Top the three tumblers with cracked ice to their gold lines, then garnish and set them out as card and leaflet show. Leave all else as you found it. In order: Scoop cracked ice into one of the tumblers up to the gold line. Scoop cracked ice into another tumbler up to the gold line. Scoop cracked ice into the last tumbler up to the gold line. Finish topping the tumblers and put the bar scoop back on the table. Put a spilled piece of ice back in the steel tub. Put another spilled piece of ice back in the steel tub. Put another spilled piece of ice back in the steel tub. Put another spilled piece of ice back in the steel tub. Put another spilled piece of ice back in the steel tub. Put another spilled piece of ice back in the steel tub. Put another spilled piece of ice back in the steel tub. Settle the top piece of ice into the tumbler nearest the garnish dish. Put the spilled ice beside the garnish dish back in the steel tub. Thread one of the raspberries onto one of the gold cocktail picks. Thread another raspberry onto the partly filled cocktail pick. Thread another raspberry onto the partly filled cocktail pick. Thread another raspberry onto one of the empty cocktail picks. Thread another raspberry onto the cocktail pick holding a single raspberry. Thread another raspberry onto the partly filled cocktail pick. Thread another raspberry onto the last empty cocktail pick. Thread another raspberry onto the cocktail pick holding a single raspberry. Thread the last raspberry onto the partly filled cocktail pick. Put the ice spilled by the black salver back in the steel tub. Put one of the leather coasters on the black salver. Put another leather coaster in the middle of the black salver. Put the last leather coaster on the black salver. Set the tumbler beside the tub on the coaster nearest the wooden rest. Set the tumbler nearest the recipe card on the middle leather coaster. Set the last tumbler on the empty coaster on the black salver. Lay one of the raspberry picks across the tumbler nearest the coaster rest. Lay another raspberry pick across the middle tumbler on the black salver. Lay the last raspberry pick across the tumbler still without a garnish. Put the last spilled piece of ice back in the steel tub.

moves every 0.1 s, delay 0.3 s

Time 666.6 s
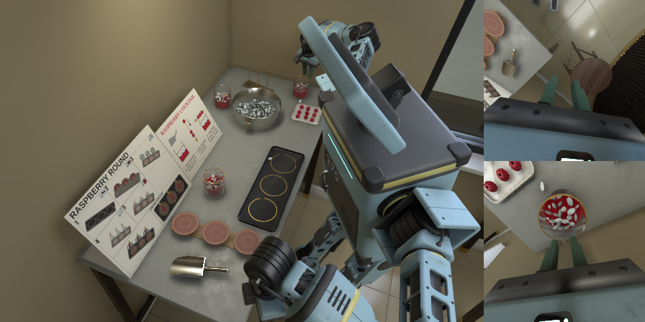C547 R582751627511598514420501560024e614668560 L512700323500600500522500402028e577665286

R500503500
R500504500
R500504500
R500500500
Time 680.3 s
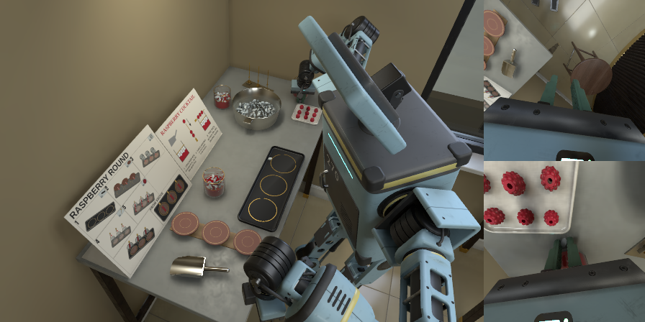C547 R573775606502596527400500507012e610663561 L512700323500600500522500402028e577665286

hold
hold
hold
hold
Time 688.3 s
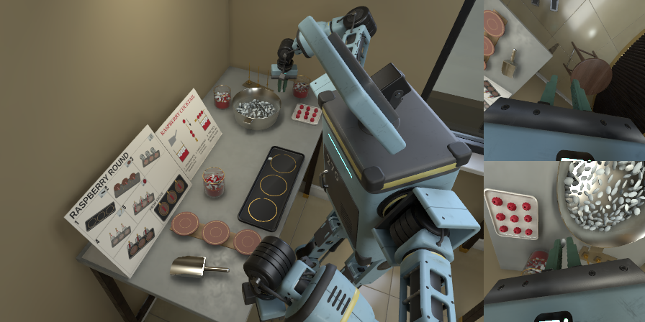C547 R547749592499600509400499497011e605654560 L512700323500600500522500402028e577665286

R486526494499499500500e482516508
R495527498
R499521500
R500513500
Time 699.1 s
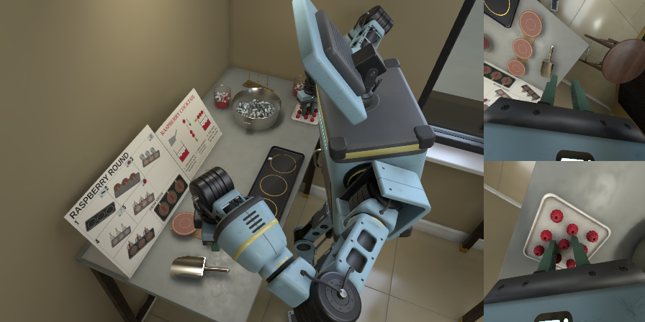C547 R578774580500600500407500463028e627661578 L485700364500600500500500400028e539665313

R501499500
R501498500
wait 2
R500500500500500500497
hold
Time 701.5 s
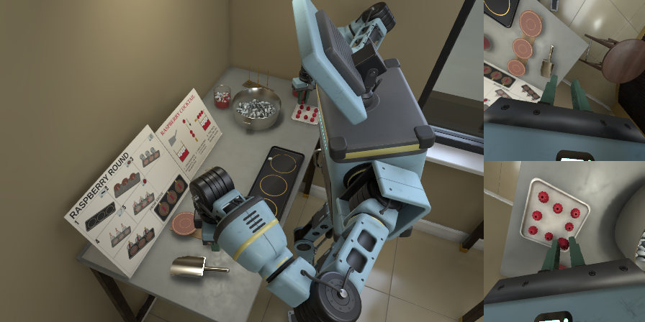C547 R570761588499600499404499472019e628657576 L485700364500600500500500400028e540665313

R466474527500511500500
R466475528499512499500
R465476528499512499500
R464478528500512500500e472515513
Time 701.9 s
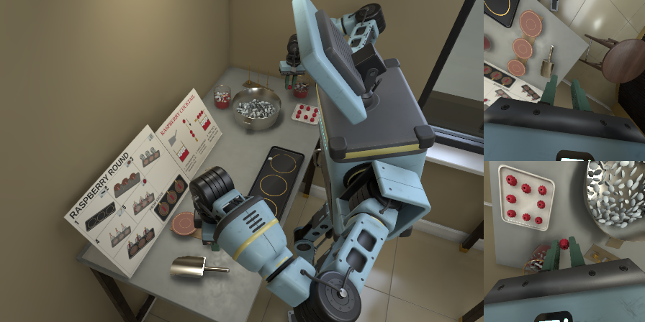C547 R557751599498600497401498487019e621660581 L485700364500600500500500400028e539665313

R464481530501513500500
R464484532501513499500
R464488534501513499500
R464494535502513499500
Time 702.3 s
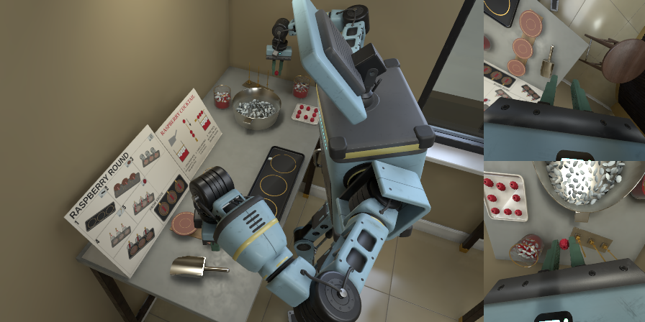C547 R540739613498600496400499508019e609665587 L485700364500600500500500400028e539665313

R467500535502513499500
R471505534502512499500
R479506526502509499500
R486505517502506499500
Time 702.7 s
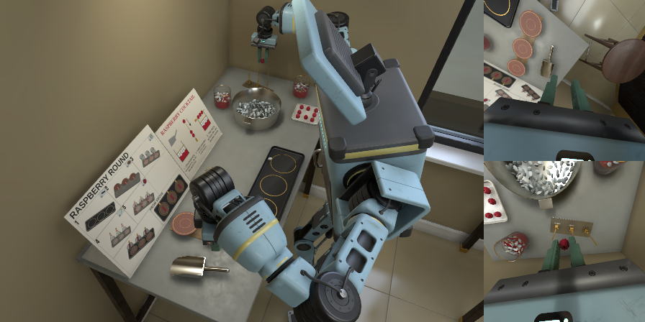C547 R524734628499600498404500528019e591674591 L485700364500600500500500400028e539665313

R494502509502503500500
R499501503
hold
hold
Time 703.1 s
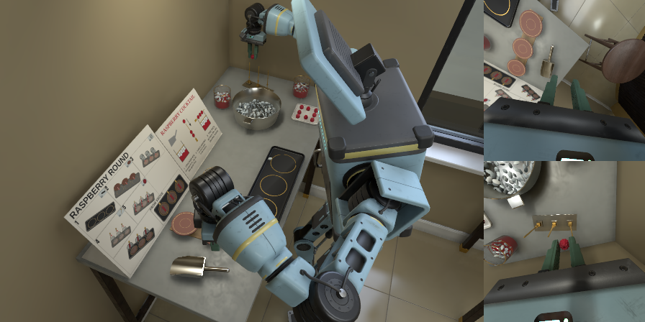C547 R515736638500600498409501541019e574684591 L485700364500600500500500400028e539665313

R498503501
R497506502
R495510503
R494512503
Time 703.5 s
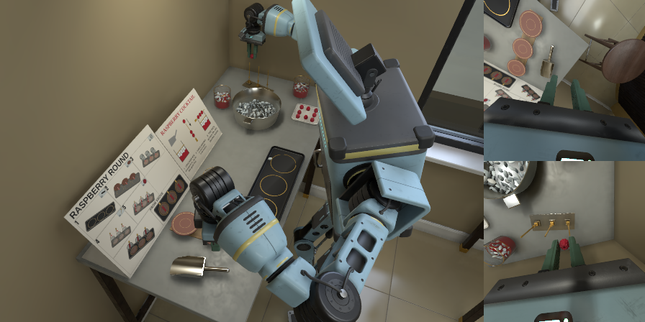C547 R514736640500600500410500543019e573684591 L485700364500600500500500400028e539665313

R495512503
R497510502
R499509501
R500510500
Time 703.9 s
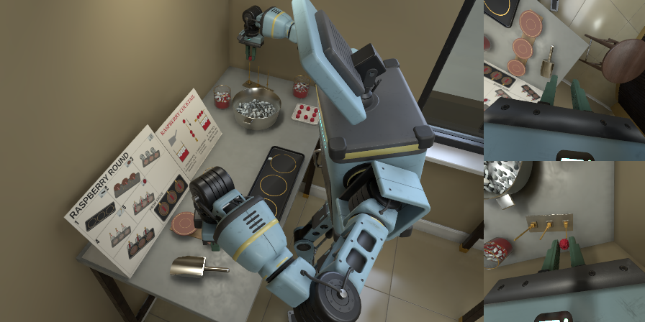C547 R512740641500600500410500543019e570686590 L485700364500600500500500400028e539665313

R500516500
R500522500
R500526500
R499527500
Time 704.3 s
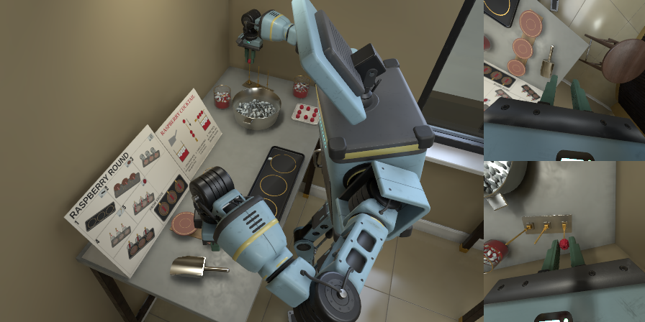C547 R511745641500600500410500543019e568688590 L485700364500600500500500400028e539665313

R500526500
R500524500
R500518500
R500510500
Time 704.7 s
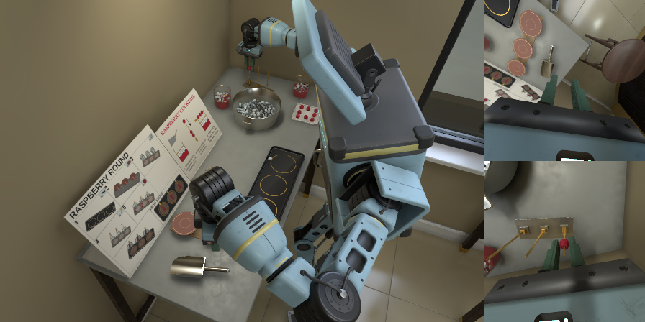C547 R511755641500600500410500543019e567691589 L485700364500600500500500400028e539665313

R500504500
hold
hold
hold
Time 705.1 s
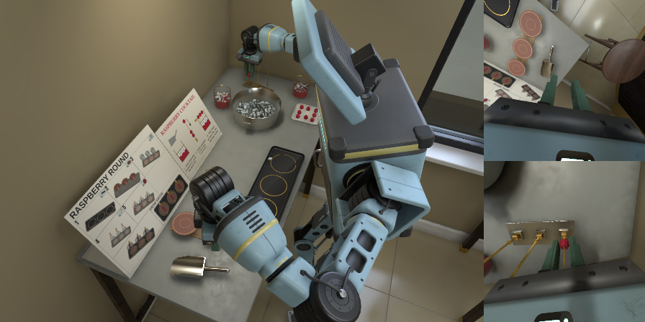C547 R511763641500600500409500543019e565694589 L485700364500600500500500400028e539665313

R500500500500500500510
hold
hold
hold
hold
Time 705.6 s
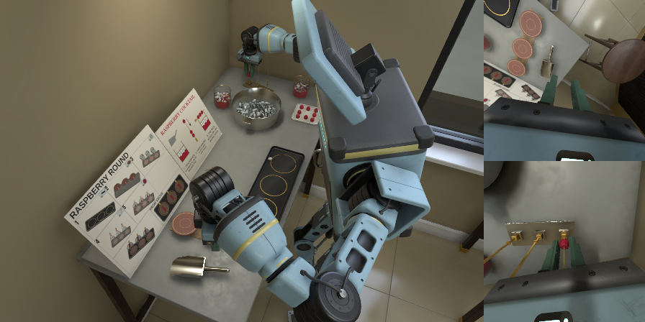C547 R511764641500600500409500542025e565695589 L485700364500600500500500400028e539665313

hold
R500492500
R500482500
R501468500
R502457499
R507455493
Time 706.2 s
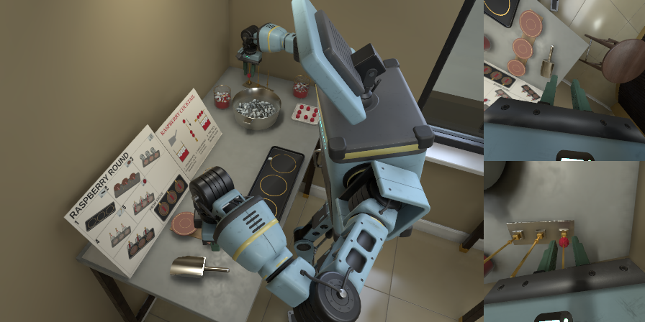C547 R511763641500600500409500542029e566694589 L485700364500600500500500400028e539665313

R513460486
R522469477499500499500
R530478468
R535489463499500499500e551467497
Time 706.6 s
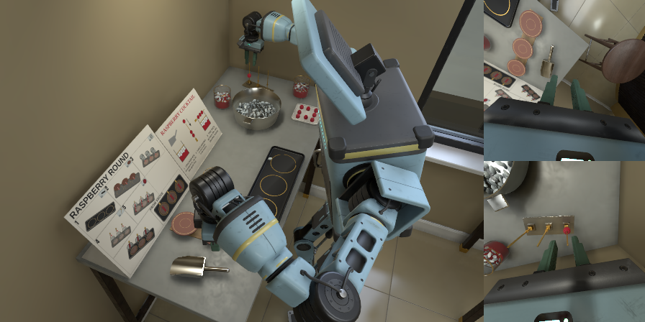C547 R513743639500600500410500543029e571687591 L485700364500600500500500400028e539665313

R538498461498499499500
R538508462
R537516464498500499500
R535523466
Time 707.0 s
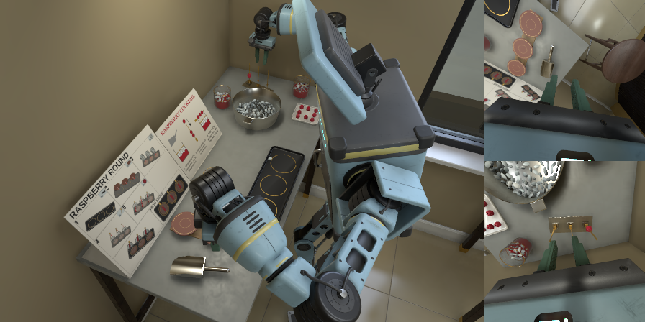C547 R526735625501600500409501542029e591673591 L485700364500600500500500400028e539665313

R535527468
R534529469
R533529469500500500500e521491490
R533527468e519492490
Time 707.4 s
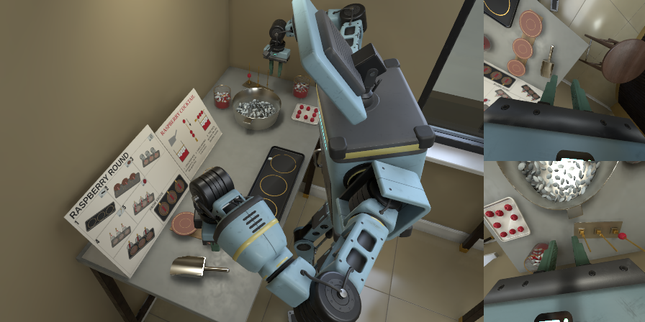C547 R542743610502600499409502541029e608663587 L485700364500600500500500400028e539665313

R533524466500499501500e517490489
R532520465501499501500e516489488
R530514467e515489488
R523509474
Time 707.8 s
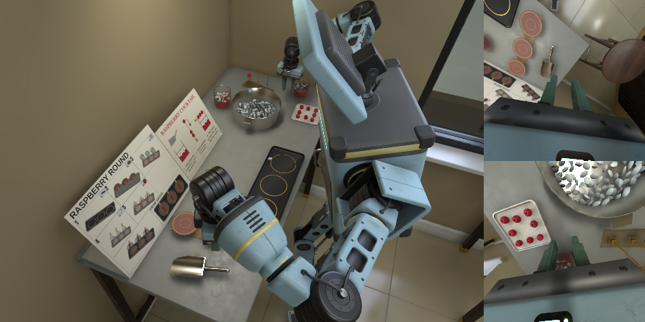C547 R555754598501600499409502541029e617658582 L485700364500600500500500400028e540665313

R514505483500500500500
R506502492
hold
hold
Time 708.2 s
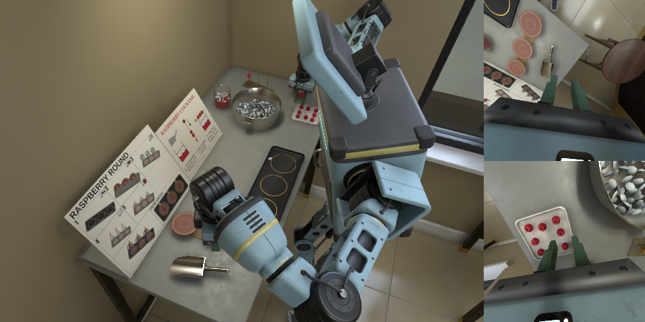C547 R568760583500600500408500540029e623653577 L485700364500600500500500400028e539665313

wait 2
R500505500
R500511501
R500517501
R500520501
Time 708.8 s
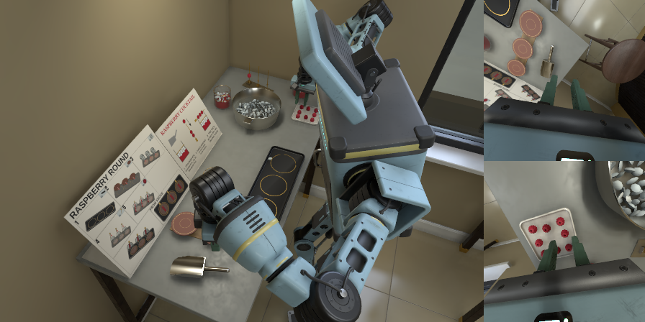C547 R569761582500600500408500540029e624652577 L485700364500600500500500400028e539665313

R500518500
R500514500
R500510500e498508504
R500507500
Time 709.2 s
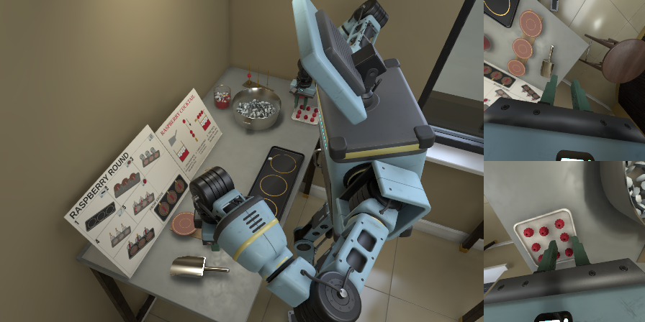C547 R569768582500600500408500540029e620656580 L485700364500600500500500400028e540665313

R500503500
hold
hold
R500500500500500500497
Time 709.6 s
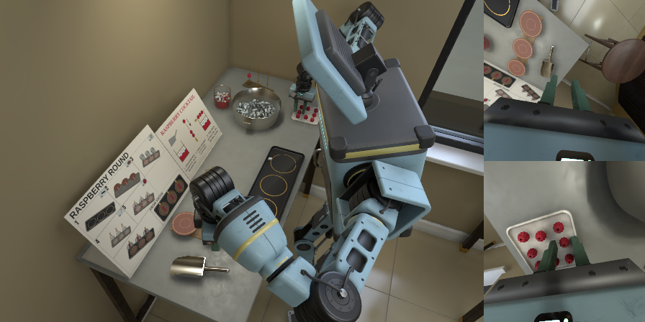C547 R569772582500600500408500540029e619659582 L485700364500600500500500400028e540665313

hold
R500500500500500500497
hold
R500500500500500500497
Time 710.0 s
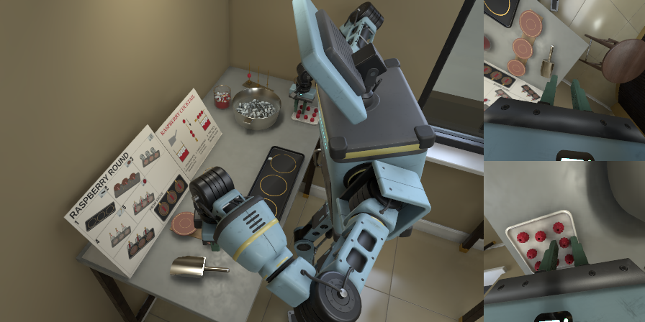C547 R569773582500600500408500540026e619659582 L485700364500600500500500400028e540665313

hold
R500500500500500500497
hold
hold
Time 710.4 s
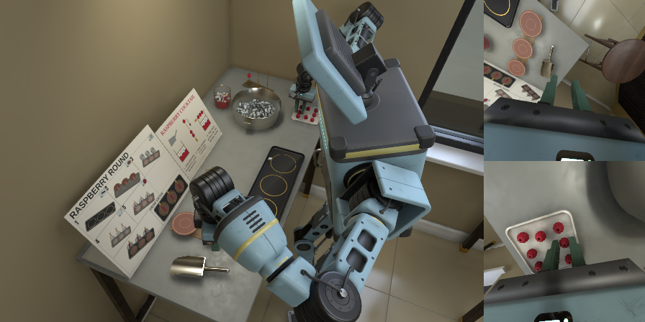C547 R569773582500600500408500540020e619659582 L485700364500600500500500400028e540665313

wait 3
R500495500
R499489502
R494481507
R487475512499500501500
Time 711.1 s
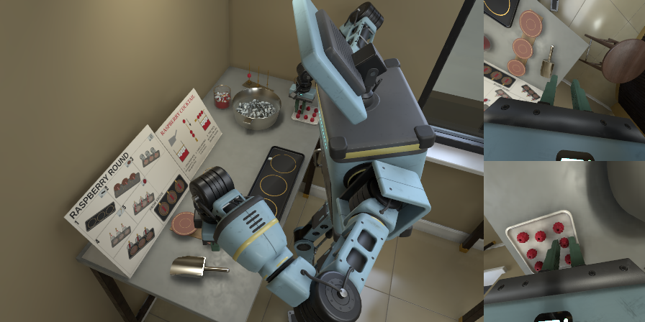C547 R569772582500600500408500540018e619659582 L485700364500600500500500400028e540665313

R479472521498500501500
R472472528497500500500
R468472530497501500500e492510507
R466472530497501501500
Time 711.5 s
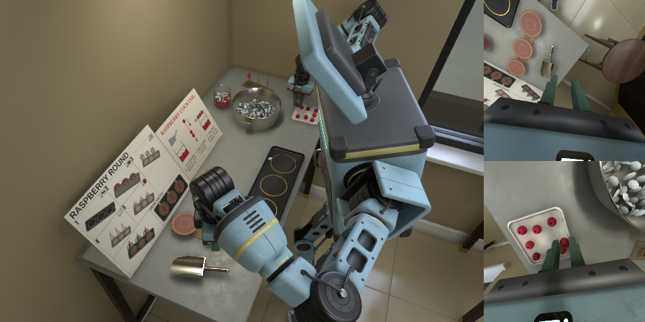C547 R566763586499600499408500540018e621655580 L485700364500600500500500400028e540665313

R465472530
R464473530499500500500
R464475530499501500500
R463477531
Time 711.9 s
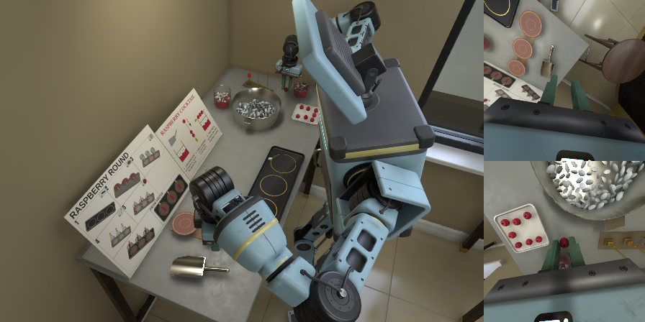C547 R551751599499600495409501541018e617658582 L485700364500600500500500400028e539665313

R463480533
R463483535502500500500
R463487537503501500500
R464491540503501500500
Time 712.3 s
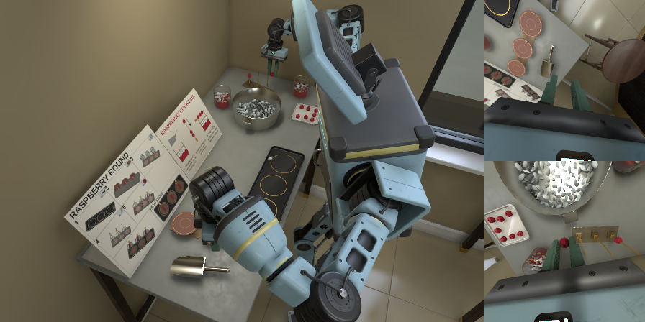C547 R535740613499600493409502542018e606664588 L485700364500600500500500400028e540665313

R467497541504501499500
R471501539504501499500
R479503530
R488503520503500500500
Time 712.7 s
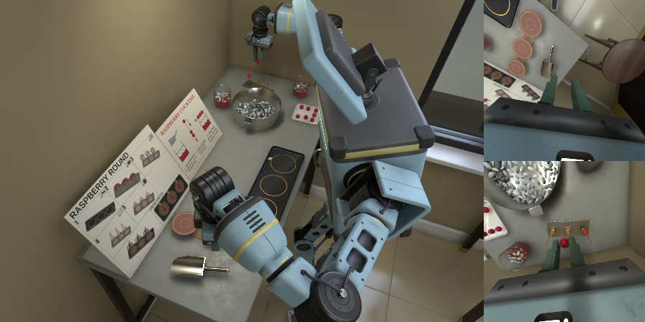C547 R521734627499600495410501543018e588675592 L485700364500600500500500400028e540665313

R495501511
hold
hold
hold
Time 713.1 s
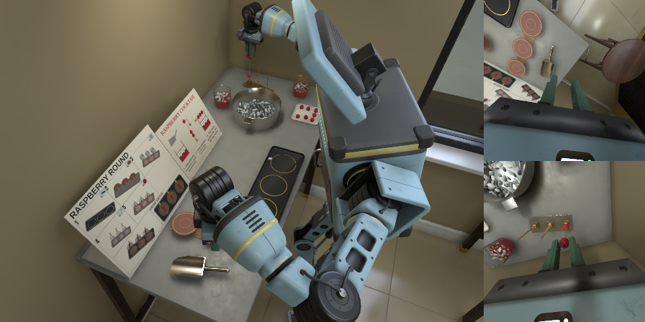C547 R511736641500600498410500544018e569686590 L485700364500600500500500400028e539665313

R500504500
R500507500
R500510500
R500512500
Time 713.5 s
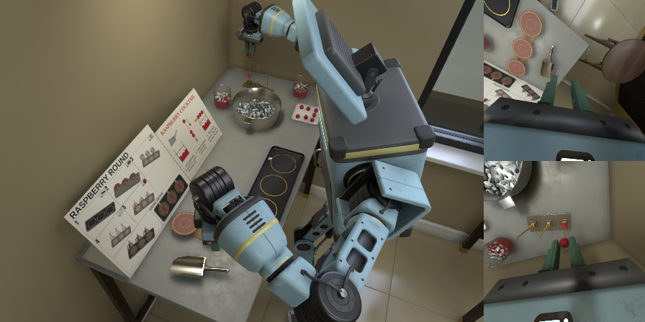C547 R511736641500600500410500544018e568686590 L485700364500600500500500400028e540665313

R500512500
R500510500500500500497
R500510500
R500512500
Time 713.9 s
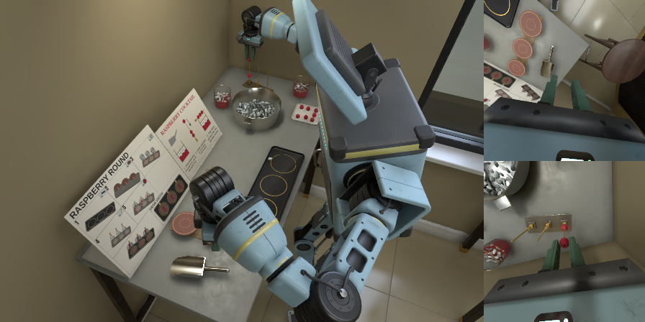C547 R511740641500600500410500544018e569687590 L485700364500600500500500400028e540665313

R500518500
R500524500
R500526500
R500524500
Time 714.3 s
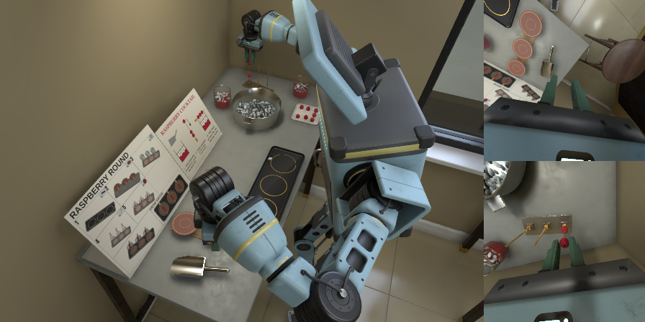C547 R511746641500600500410500544018e569688590 L485700364500600500500500400028e540665313

R500517501
R500510500
hold
hold
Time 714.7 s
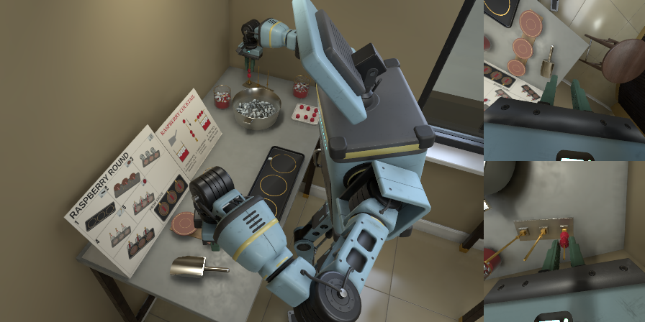C547 R511755641500600500410500544018e567692589 L485700364500600500500500400028e540665313

hold
hold
R499500500500500500511
hold
R500500500
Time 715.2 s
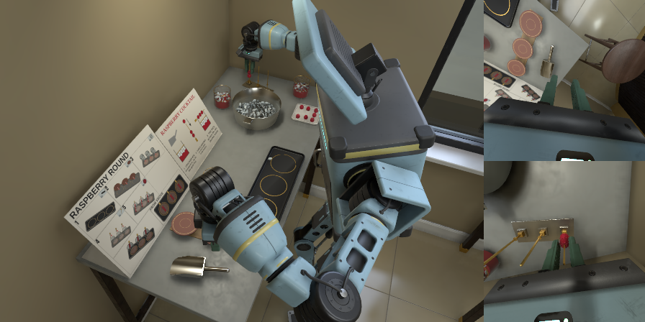C547 R511758641500600500410500544018e567693589 L485700364500600500500500400028e540665313

hold
hold
hold
R500493500
R500483500
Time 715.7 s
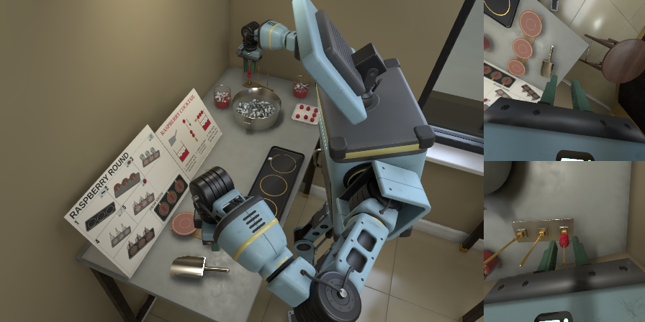C547 R511758641500600500410500544029e567693589 L485700364500600500500500400028e540665313

R502471499500501500500
R505464497500502500500
R514464492501506500500
R523469485501510499500
R532477479501513499500e548465502
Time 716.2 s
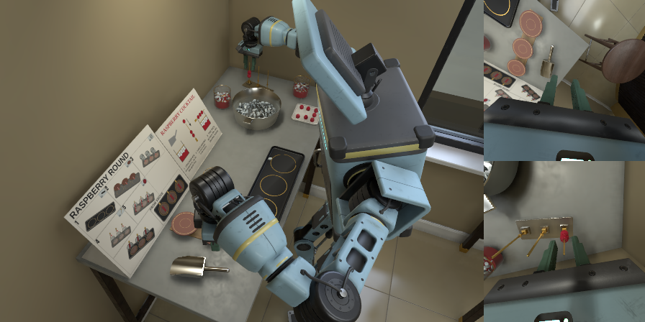C547 R511751641500600500411500545029e569690590 L485700364500600500500500400028e540665313

R538485474501516500500
R541491471501517500500
R542496470500517499500
R541502470500517500500
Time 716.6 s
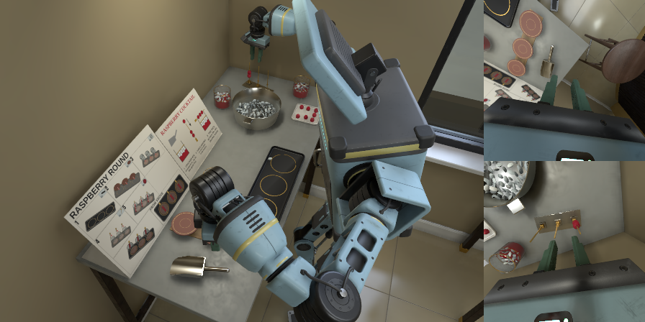C547 R520737635500600503417499556029e585677592 L485700364500600500500500400028e540665313

R540507470501517500500
R539513470500517500500e534481483
R537518471500517500500e530486484
R534523473500516501500
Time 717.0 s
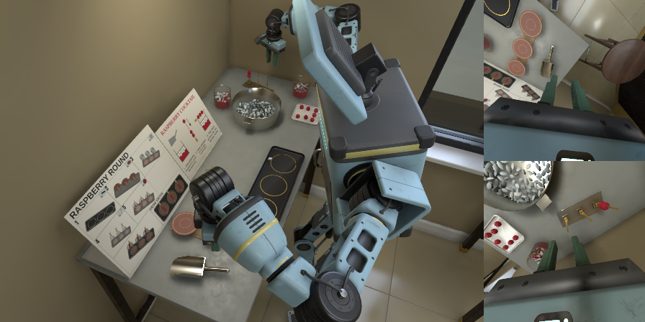C547 R538735622501600505434497575029e605662587 L485700364500600500500500400028e540665313

R533526474500516501500
R531530474499516500500
R528531474498516500500
R526530474498515501500e509499495
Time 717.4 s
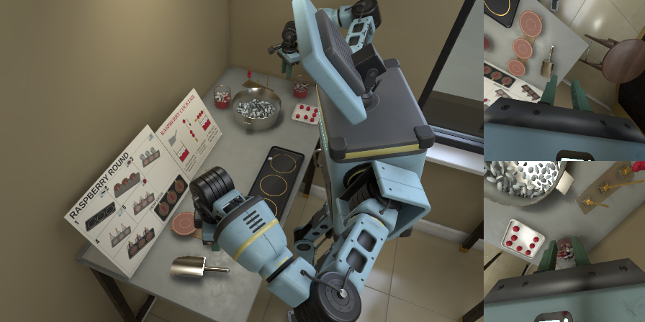C547 R555742610501600506455495589029e618654580 L485700364500600500500500400028e540665313

R524526475497513501500e509501496
R518518480497510501500e506501497
R512510487498506500500
R505504493498503500500
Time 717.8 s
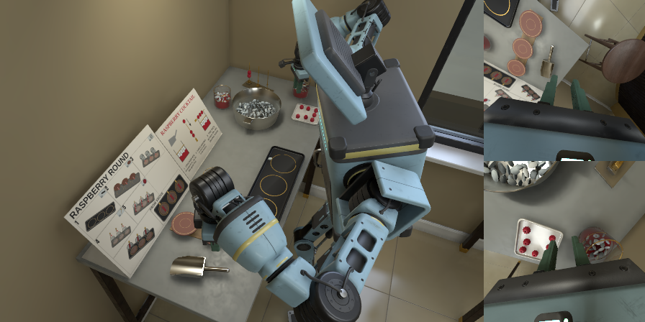C547 R566754600501600504476496597029e623651577 L485700364500600500500500400028e540665313

hold
hold
R500505500
R500510500
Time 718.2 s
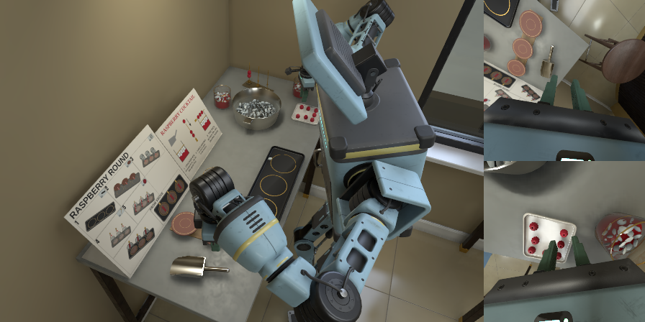C547 R573761592500600501489499599029e625651576 L485700364500600500500500400028e540665313

R500516501
R500520501
R500518500
R500514500
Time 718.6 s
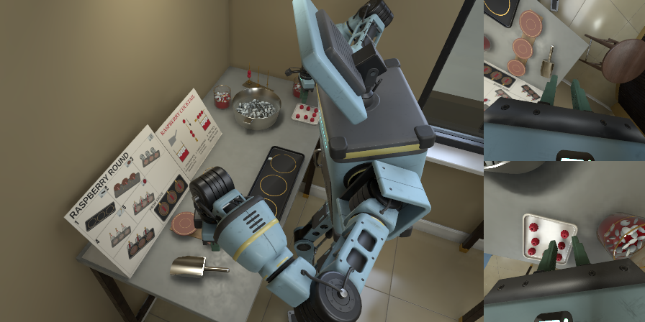C547 R573763592500600500489500599029e624652577 L485700364500600500500500400028e540665313

R500510500501500500500
R500507500
hold
R500501500
